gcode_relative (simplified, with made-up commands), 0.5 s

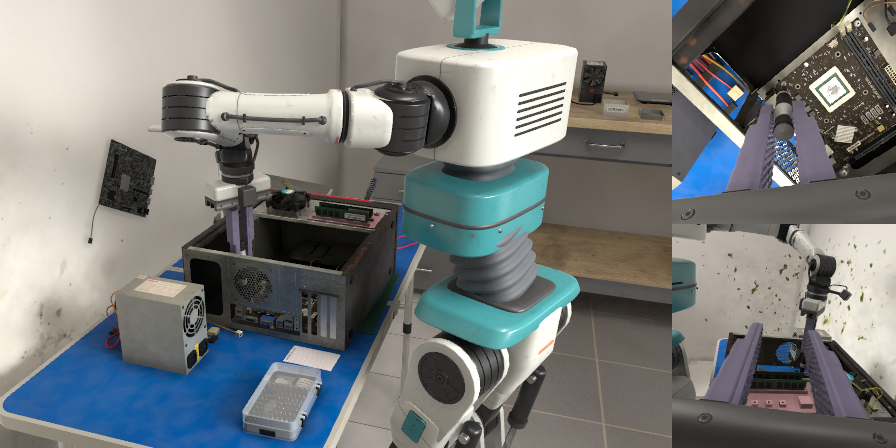R 448 -223 352, -23 97 1, 97 23 0, 42. L 441 243 158, 0 0 -100, -14 -99 0, 17. Base. Camera -555 1032 739, 63 -68 -38, -73 -68 1

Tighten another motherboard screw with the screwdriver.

T2 G91 G1 X0.1 Y0.4 Z-0.3 A0.2 B0.0 C56.5 S0.2
